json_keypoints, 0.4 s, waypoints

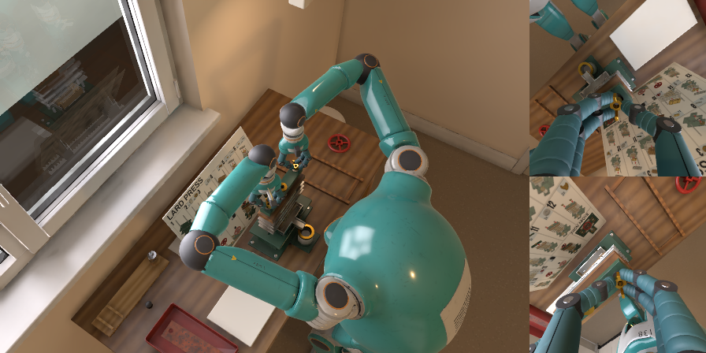R 386 -146 285, -6 -2 -100, -65 -76 5, 4, tips 0 -10 145, 12 9 145, -12 13 146. L 383 17 285, -4 -2 -100, 66 75 -5, 5, tips 0 12 145, 12 -11 146, -12 -9 146. Base. Camera -7 602 1511, 31 -45 -84, -84 -55 -1
{"right": {"points": [393.7, -143.9, 404.7, 394.0, -136.7, 284.3, 378.0, -155.2, 285.6], "thumb": [0.0, -10.4, 144.5], "index": [11.5, 9.5, 145.3], "middle": [-11.5, 12.8, 146.1]}, "left": {"points": [388.2, 20.0, 404.8, 391.4, 26.8, 284.4, 374.6, 7.9, 285.6], "thumb": [0.0, 12.2, 144.7], "index": [11.5, -11.4, 146.1], "middle": [-11.5, -8.9, 145.8]}, "base": [0.0, 0.0, 0.000]}

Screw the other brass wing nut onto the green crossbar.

{"right": {"points": [394.6, -149.4, 402.5, 396.8, -146.3, 282.1, 377.1, -149.4, 283.4], "thumb": [0.0, 6.6, 136.4], "index": [11.5, -2.3, 140.8], "middle": [-11.5, -4.2, 138.1]}, "left": {"points": [389.8, 14.7, 402.6, 393.7, 17.1, 282.3, 374.0, 14.4, 283.3], "thumb": [0.0, -4.8, 136.7], "index": [11.5, 4.6, 139.1], "middle": [-11.5, 2.3, 140.7]}, "base": [-0.2, -0.3, -0.001]}
